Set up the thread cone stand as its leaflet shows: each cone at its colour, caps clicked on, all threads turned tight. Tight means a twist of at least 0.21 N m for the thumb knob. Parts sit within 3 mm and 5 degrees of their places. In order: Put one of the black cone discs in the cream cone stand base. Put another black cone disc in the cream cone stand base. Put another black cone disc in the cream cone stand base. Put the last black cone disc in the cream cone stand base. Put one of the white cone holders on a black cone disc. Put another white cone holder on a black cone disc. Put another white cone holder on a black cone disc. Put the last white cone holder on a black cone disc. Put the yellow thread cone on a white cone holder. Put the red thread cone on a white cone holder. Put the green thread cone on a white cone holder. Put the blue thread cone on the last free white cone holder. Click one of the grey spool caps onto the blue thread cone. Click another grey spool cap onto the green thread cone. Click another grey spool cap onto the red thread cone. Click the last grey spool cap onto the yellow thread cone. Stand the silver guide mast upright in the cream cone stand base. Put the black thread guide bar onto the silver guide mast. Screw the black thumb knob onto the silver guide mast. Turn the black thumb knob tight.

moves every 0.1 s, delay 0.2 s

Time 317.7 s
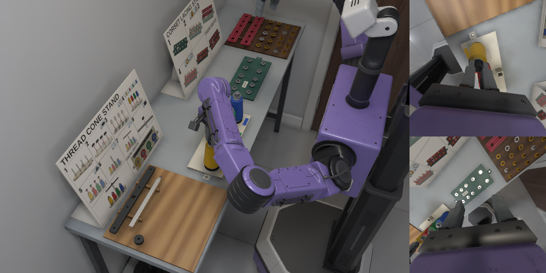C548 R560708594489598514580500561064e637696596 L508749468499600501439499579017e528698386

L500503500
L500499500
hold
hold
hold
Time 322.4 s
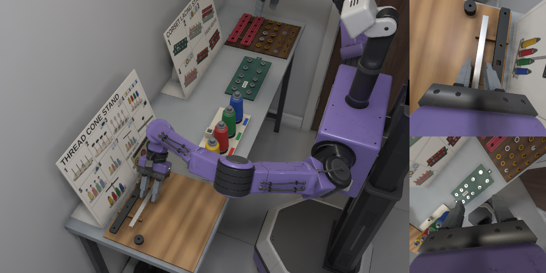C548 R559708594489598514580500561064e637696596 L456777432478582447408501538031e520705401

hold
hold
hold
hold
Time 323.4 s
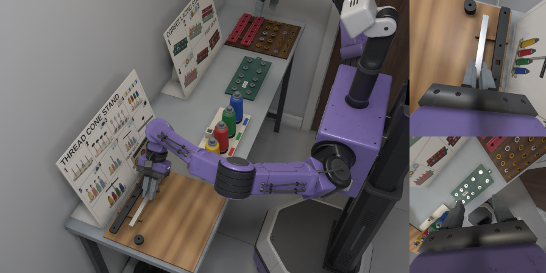C548 R559708594490598514580500561064e637696596 L456776432479584449408500539013e520704399

L515466522521500491500
L520469529522500491500
L524472534522500491500
L529476539522500490500
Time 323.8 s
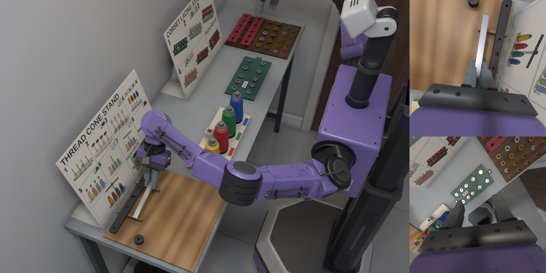C548 R559708594490598514580500561064e637696596 L460765438487594469408500539013e523702394

L532479543523500490500
L534481545523500490500
L534482546523500490500
L534482546523500490500
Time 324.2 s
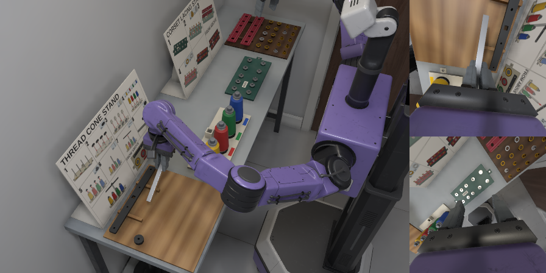C548 R559708594490598514580500561064e637696596 L468758448496599490408500539013e524702390

L534481546523500490500
L534480546523500490500
L535480546523500490500
L535480546523500490500
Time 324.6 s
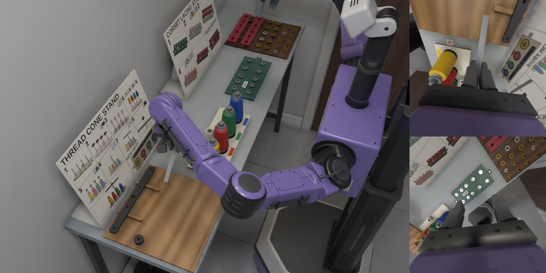C548 R559708594490598514580500561064e637696596 L480751465508598519408500539013e524705387

L535479547523500490500
L534479546523500490500
L534479546523500490500
L534479545523500490500
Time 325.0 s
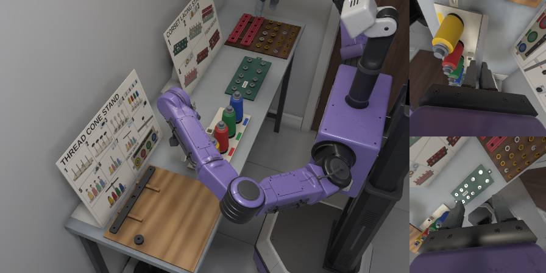C548 R559708594489598514580500561064e637696596 L490745478517590540408500539013e524709386

L534479544523500490500
L530483540522500490500
L525490533520500491500
L517500522516500493500
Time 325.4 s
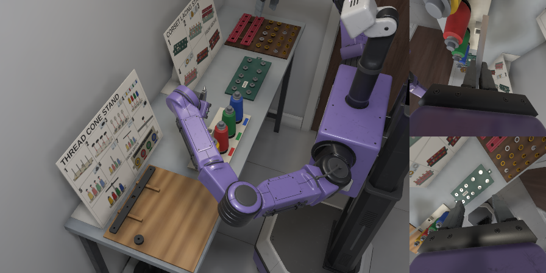C548 R559708594489598514580500561064e637696596 L502737495527573563408500539013e523713386

L509508513512499495500
L504510506
hold
hold
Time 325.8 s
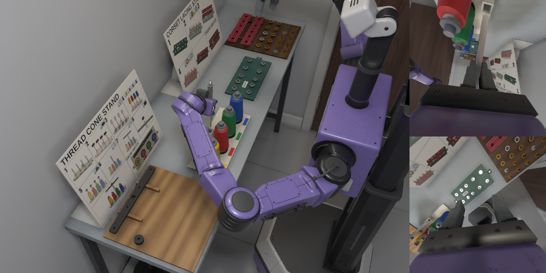C548 R559708594489598514580500561064e637696596 L507737502531560574408500539013e522718385

hold
hold
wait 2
L500506500501501500500
L500513500502501500500
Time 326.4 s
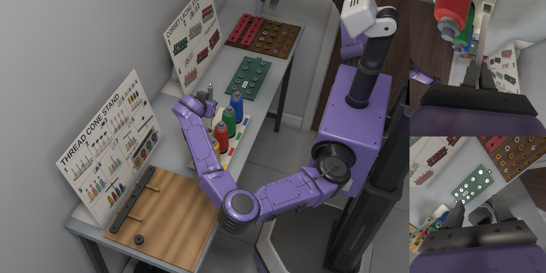C548 R559708594489598514580500561064e637696596 L507738502531558575408500538013e522719385

L499516500
L499515499
L500513499
L501513500
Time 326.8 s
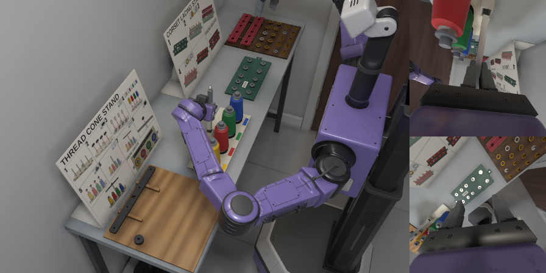C548 R559708594489598514580500561064e637696596 L507742502532556576408499539013e522721384

L501516500
L500519500
L500518500
L500514501
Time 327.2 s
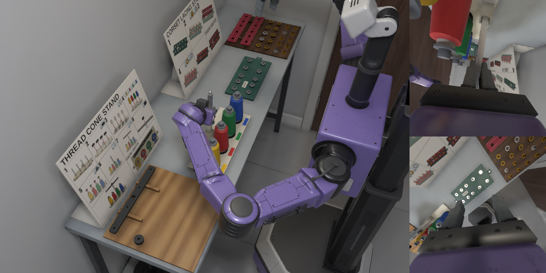C548 R559708594489598514580500561064e637696596 L507746502532557576408499539013e522722384

L500509501
L500504501501500500500
L500501500
hold
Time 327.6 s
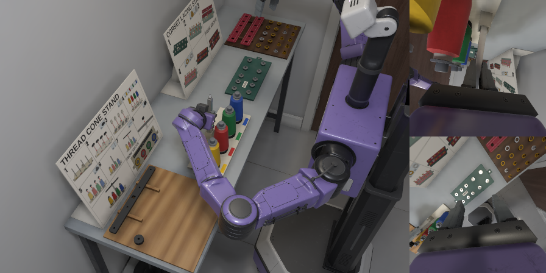C548 R559708594489598514580500561064e637696596 L507751502532557576408500539013e522724383

hold
hold
L500501501500500500517
hold
hold
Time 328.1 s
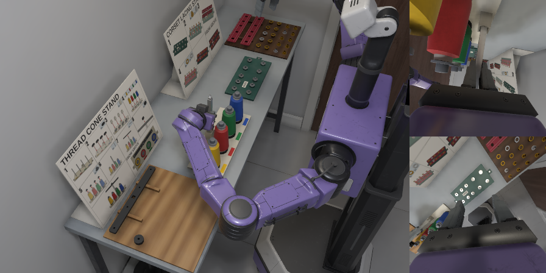C548 R559708594489598514580500561064e637696596 L507751502532556576408499539013e522724383

hold
hold
hold
L496497492498500501500
L491495483495500502500
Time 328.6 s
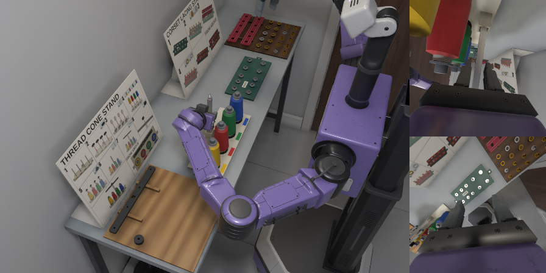C548 R559708594489598514580500561064e637696596 L507752502532556576408499539030e522724383

L482495471491500504500
L474498462487500505500
L464502455484500507500e505490493
L456506451482500507500
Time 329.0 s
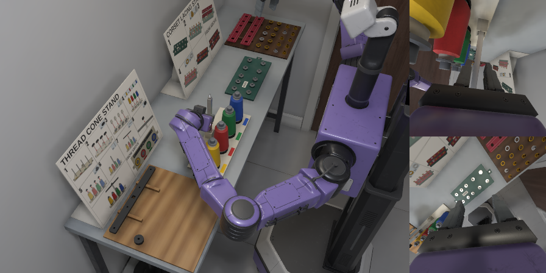C548 R559708594489598514580500561064e637696596 L504751498531560574408499539030e523723382

L452508449481500508500
L450509448480500508500
L450510448480500508500
L450510448480500508500
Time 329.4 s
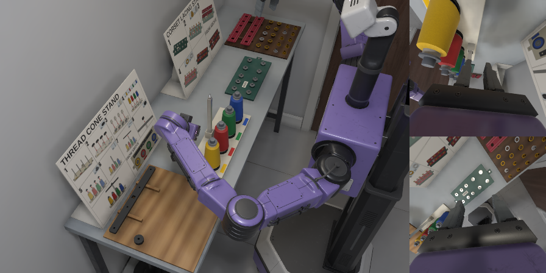C548 R559708594489598514580500561064e637696596 L490752481525576560408499539030e525719380

L450510448480500508500
L450509447480500508500
L449508447480500508500
L449508447480500509500
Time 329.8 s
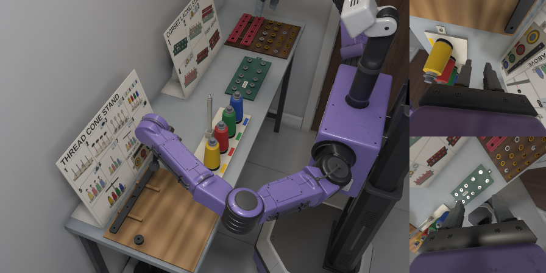C548 R559708594489598514580500561064e637696596 L474755464518589542408500539030e524715383

L449508447480500509500
L450508447480500509503
L454509451481500508500
L460511457483500508500
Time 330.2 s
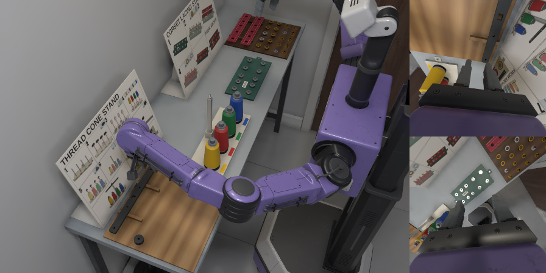C548 R559708594489598514580500561064e637696596 L459758449511596525408500539030e522711388

L472515470486500506500
L483518482489500505500
L492515492
hold
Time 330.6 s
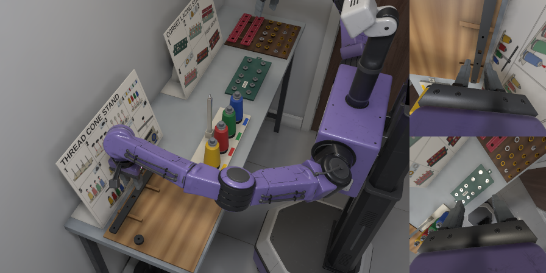C548 R559708594489598514580500561064e637696596 L445762434502600505408500539033e520709395

hold
hold
hold
hold
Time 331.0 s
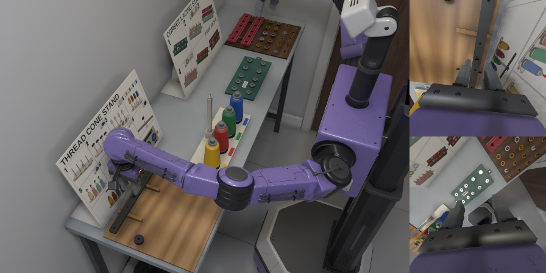C548 R559708594489598514580500561064e637696596 L444765433500600500408500539033e519710396

hold
L501508499
L502517499500499500500
L502527499
L501532500
L501530500
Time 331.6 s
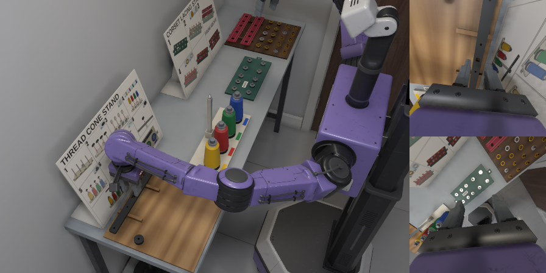C548 R559708594489598514580500561064e637696596 L444768433500600500408500539033e519711395

L501524500
L500515499
L500507500500500501500
hold
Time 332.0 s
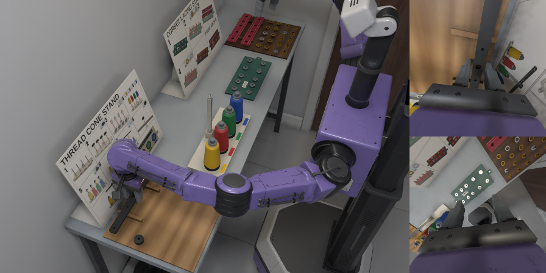C548 R559708594489598514580500561064e637696596 L445777433501600500408500539033e519715394

hold
hold
hold
L500500500500500500482
hold
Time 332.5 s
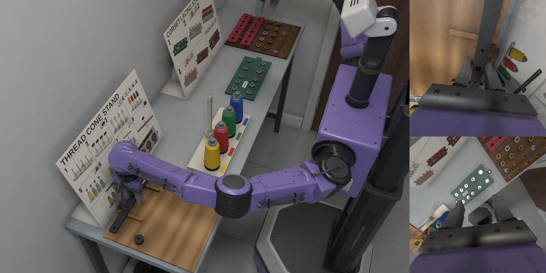C548 R559708594489598514580500561064e637696596 L445778433500600500408500538033e519716394

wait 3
L500500500500500500491
hold
hold
L501491501500500500504
L503481503
L509469510
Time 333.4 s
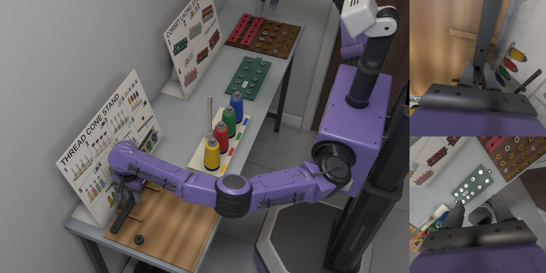C548 R559708594489598514580500561064e637696596 L445778433500600500408500538023e519716394

L516462519
L524460530
L530461538
L535462543
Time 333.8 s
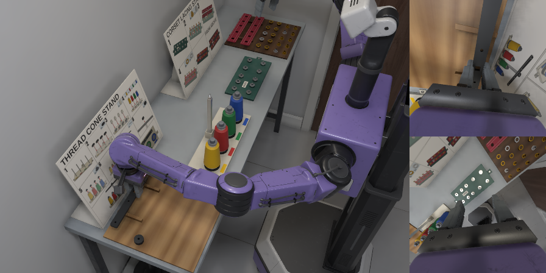C548 R559708594490598514580500561064e637696596 L446772434500600500408500538023e520712393

L537463544
L537463545
L537463545
L537463546
